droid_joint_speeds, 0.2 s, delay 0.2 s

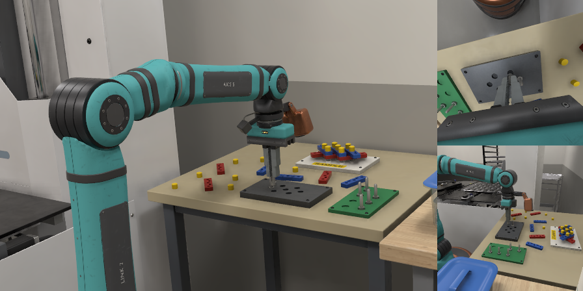R joints -11 -3 103 0 80 -2, 615 102 66, 0 -1 -100, -21 98 -1, 6. Camera -495 -1001 549, 63 74 -25, 75 -66 -8

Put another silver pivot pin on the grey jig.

[0.01, 0.00, 0.00, 0.00, 0.00, -0.01, 1.00]
